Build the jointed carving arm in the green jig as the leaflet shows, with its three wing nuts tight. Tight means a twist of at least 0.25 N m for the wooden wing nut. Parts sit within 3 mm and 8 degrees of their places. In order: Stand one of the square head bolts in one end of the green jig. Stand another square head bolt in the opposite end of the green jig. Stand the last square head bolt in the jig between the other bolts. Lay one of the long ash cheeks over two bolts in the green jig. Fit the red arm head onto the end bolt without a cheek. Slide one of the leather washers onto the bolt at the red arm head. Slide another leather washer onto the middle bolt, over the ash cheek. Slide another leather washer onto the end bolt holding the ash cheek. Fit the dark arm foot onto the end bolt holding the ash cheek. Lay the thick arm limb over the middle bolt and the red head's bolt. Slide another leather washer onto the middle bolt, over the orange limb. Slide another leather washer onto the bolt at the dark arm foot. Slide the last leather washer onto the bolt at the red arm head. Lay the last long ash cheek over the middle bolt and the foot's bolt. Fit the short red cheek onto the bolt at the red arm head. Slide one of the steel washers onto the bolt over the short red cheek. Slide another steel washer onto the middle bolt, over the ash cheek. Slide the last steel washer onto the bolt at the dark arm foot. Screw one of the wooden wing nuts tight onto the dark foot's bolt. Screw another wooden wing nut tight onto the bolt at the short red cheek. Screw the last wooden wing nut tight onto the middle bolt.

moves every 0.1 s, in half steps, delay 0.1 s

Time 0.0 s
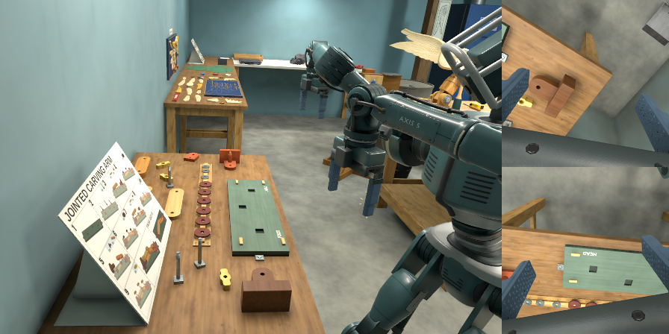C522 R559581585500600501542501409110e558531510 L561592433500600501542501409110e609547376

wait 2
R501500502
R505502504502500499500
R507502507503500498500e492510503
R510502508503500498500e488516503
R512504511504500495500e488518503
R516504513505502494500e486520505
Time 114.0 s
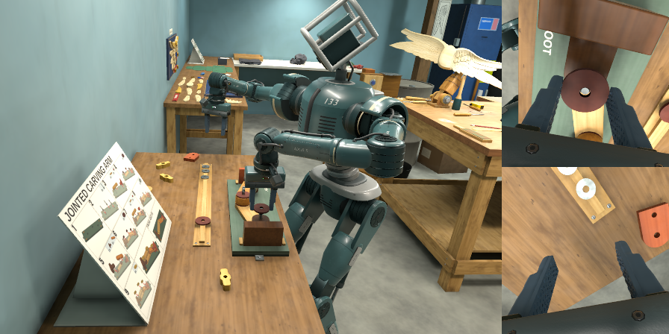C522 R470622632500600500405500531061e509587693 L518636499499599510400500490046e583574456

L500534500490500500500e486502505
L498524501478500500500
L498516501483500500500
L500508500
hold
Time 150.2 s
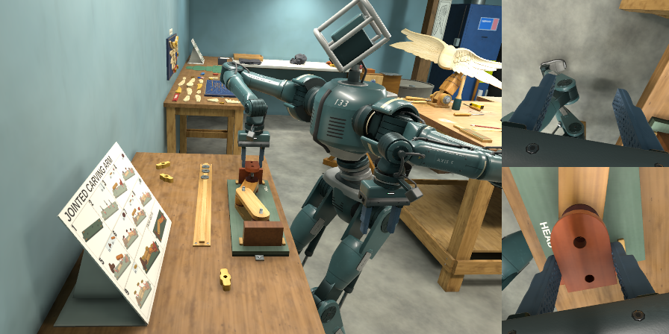C522 R510634574501600502400501491051e484561642 L587622455500600500401500485060e661579462

R500514500503500501500
R499516498508498502500
R501518497516498502500e493492454
R501518497513500501500
R499518498
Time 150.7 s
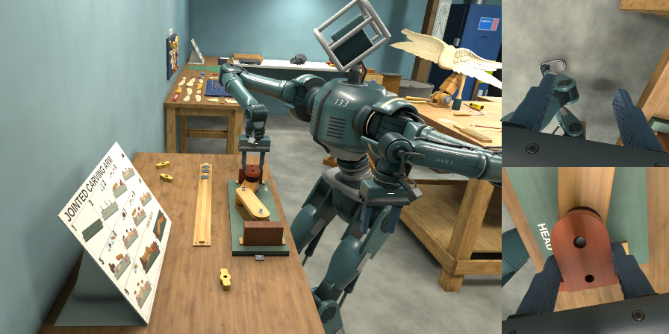C522 R510638574500600510400501490051e482561635 L587622455500600500401500485060e661579462

R500516500493500500500
R501512502487500499500
R501508502490500500500
R499506503494500499500
R500504500
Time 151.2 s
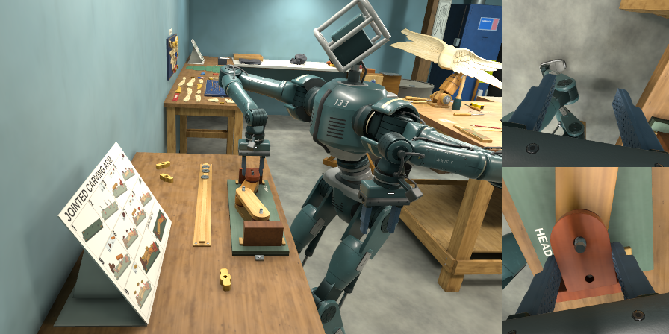C522 R510641574500600504400501490051e482564639 L587622455500600500401500485060e661579462

R500504500497500499500
hold
hold
hold
hold
R500502500500500500513
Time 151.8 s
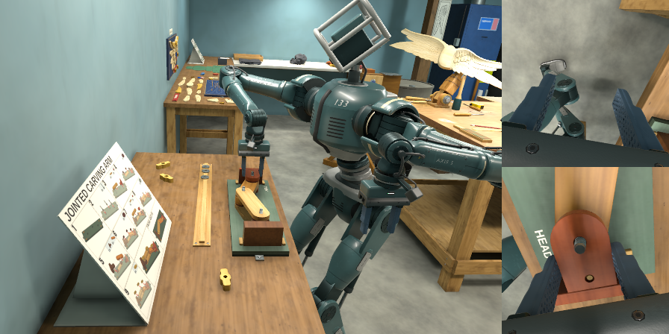C522 R510642574501600502400501490051e483564640 L587622455500600500401500485060e661579462

hold
hold
hold
R500494500
R499470503
